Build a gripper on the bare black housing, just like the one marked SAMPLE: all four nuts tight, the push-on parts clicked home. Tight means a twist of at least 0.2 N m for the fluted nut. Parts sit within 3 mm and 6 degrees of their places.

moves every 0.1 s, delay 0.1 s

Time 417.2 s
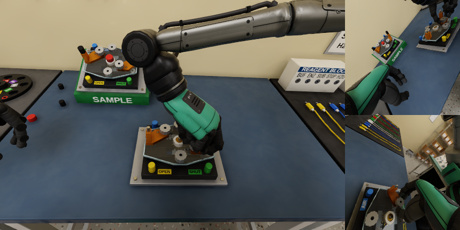C543 R514573304503600498591496459029t515525624i524569625m506569625r490540562l479539556e567505300 L425565294500600500458500409021t515472625i524435626m506436626r490460566l478461560e374555209 E484532

R500500501r500500502l500500502
Rt500501500i500498500m501498500r500500504l500500503
R500500500500501500500t500503500i500496500m501496500
R500500499500503500500m500496500
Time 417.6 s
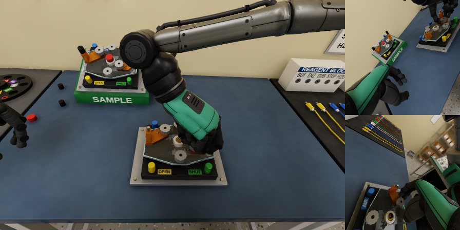C543 R514573304504600499592496460027t515525624i524568625m506568625r490540565l479539559e566504300 L425565294500600500458500409021t515472625i524435626m506436626r490460566l478461560e374554209 E484532

R500500500500508500500i500496500m500497500
R501500500500516500500t500502501m500501500
R501500500500534500500t501512497i499494498m500494497r500500498l500500499e509503499
R500500500500551500500t503526490i498488496m499487494r500500497l501500497
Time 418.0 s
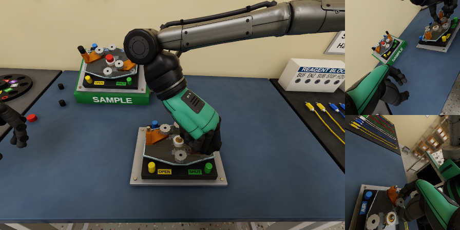C543 R514573304504600498584496446022t514528624i524564625m507566625r490540566l479539560e567505300 L425565294500600500458500409021t515472625i524435626m506436626r490460566l478461560e374555209 E484532

R500499501500561500500t505532487i497486495m499484494e528506494
R502499501500563501500t504526490i498487496m499486495r500500497l501501497e537505489
R502499500500563501500i498486496r500500497l501500497e545511485
R501499499500559500500t503522492i498488496m500488495r500500497
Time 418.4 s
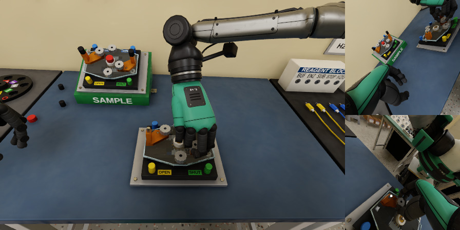C543 R514573304502600497515497401018t515531623i524564625m506564625r490540562l479539556e577508298 L425565294500600500458500409021t515472625i524435626m506436626r490460566l478461560e374555209 E484532

R500499500499539500500t502518494i498491497m500490496r500500497l500500498
R500499500500516501500t502514496i498493498m500493498r500500497l500500498
Rt501509498i499496499m500495499l500500498
Rt500505498i499498499m500497499r500501498l500501498
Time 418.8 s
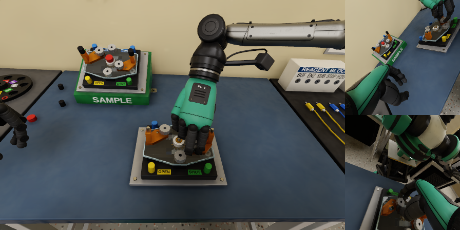C543 R514573304500600496469496405019t515530624i524564625m506564625r490540559l479539553e589511293 L425565294500600500458500409021t515472625i524435626m506436626r490460566l478461560e374555209 E484532

Rt500505498
Rt500504499m500498499
R500499500500499500500t500503500i500499500m500499500
R500499500500497500500t500501500m500499500
R500500500500494500500t500499500i500501500m500501500r500499500l500499501
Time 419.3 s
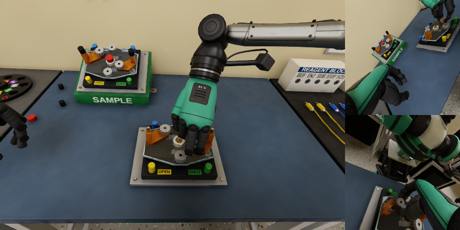C543 R514573304500600496470496405021t515528624i523564625m506564625r490541557l479540552e590511292 L425565294500600500458500409021t515472625i524435626m506436626r490460566l478461560e374555209 E484532

R500500500500490500500i500502500m500502500
R500500500500478500500t500498500i500503500m500502500
R500500500500459500500t500497500i500503500m500503500e468495515
R499500500500444500500i500501500
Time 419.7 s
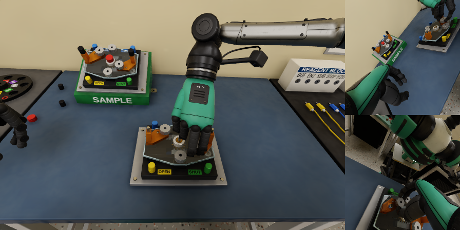C543 R514573304500600496486496401024t515527624i524567625m506566625r491540558l479539553e586511295 L425565294500600500458500409021t515472625i524435626m506436626r490460566l478461560e374555209 E484532

R499499499501438500500m500502500r500500501e460494514
R499499499501437500500i500501500r500500502l500500503e466492509
R500499499501437499500m500501500r500501505
R500500499500448499500r500500504l501499503e479488501
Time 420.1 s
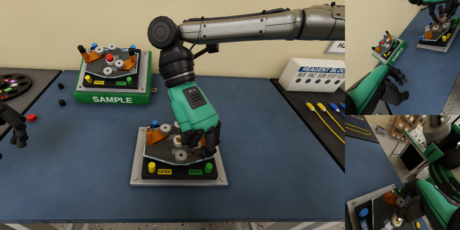C543 R514573304502600497564497423029t515524624i524568625m506569625r491540559l478539553e572509300 L425565294500600500458500409021t515472625i524435626m506436626r490460566l478461560e374554209 E484532

R500500499500471499500r500499503l500500502
Rr499500502l500500502
Rr499500502l500500502
R500500500r500500502
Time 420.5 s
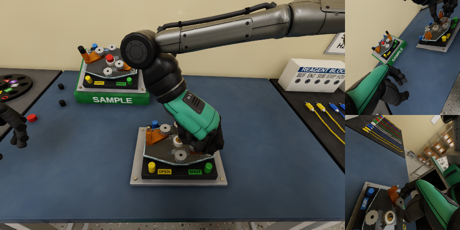C543 R514573304504600498592496461030t515524624i524569625m506569625r490540563l478539557e567506301 L425565294500600500458500409021t515472625i524435626m506436626r490460566l478461560e374555209 E484532

Rt500504500i500496500m500495500r500500502l501500502
R500500499500501500500
R500500500500505500500t500504500i500496500
R500500500500510500500t501502500i500499500
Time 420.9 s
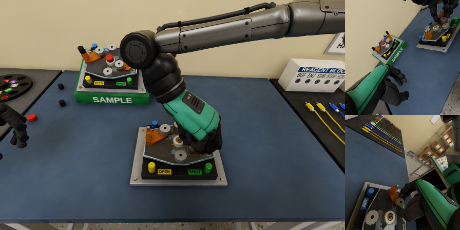C543 R514573304504600499591496460023t515527624i524566625m506565625r490540566l479539559e566506301 L425565294500600500458500409021t515472625i524435626m506436626r490460566l478461560e374555209 E484532

R501500500500522500500t502514496i499495498m500494497r500501498l500501499
R501500500500541500500t503525491i498489496m500488494r500500497l500500497e514504498
R501500501500556500500t503527490i498488496m499487494r500500497
R501499501500563500500i498487496m499487495r500500497l501500497e531503491
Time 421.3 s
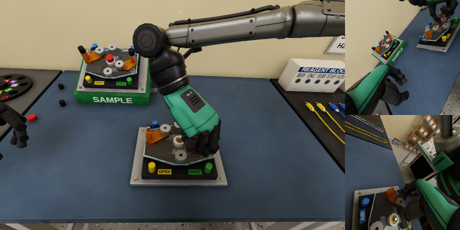C543 R514573304503600498567496426018t515530623i523564624m506564624r490540564l479539557e569507300 L425565294500600500458500409021t515472625i524435626m506436626r490460566l478461560e374554209 E484532

R501499500500564500500r500500497
R501499500500563501500t503523492i499488497m500488496r500500497l501501498
R501499500500552501500t503520493i499490497m500490496r500500497l500500498
R501499500500529501500t503517495i499492498m500492497l500500498
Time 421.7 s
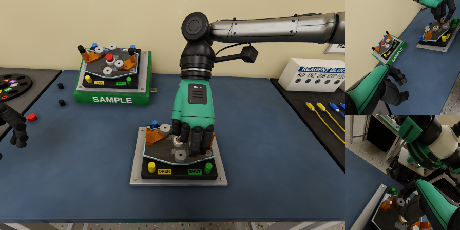C543 R514573304501600496485497401018t514530623i524564625m506563625r490540560l479540555e584510296 L425565294500600500458500409021t515472625i524435626m506436626r490460566l478461560e374554209 E484532

Rt503514496i498494498m500493497r500501497l500500498
Rt503511497i499495499m500494498l500501498
R499499500500500500500t503510497i499496499m500495498
Rt502509498r500501499l500501499
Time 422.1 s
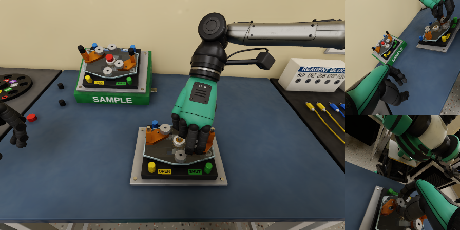C543 R514573304500600496470497405019t515530624i524564625m506564625r490541557l479540552e590511292 L425565294500600500458500409021t515472625i524435626m506436626r490460566l478461560e374554209 E484532

Rm500496499l500501499
Rr499501499
R500500500500499500500t501505499i499497499m500498499
R500500500500497500500t500501500i500499500m500499500r500499500l500499501
R500500500500494500500t500499500i500501500m500501500
